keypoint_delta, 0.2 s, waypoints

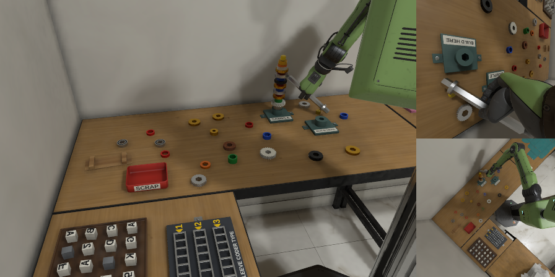R 402 609 1227, 6 71 70, -68 54 -49, 13, tips 16 34 124, 23 62 126, 6 62 125, -10 43 56. Base. Camera 704, -1 56 83, 100 2 0

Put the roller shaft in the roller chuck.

R509488511463526477481508485t500522491i498485495m499488495r500500500
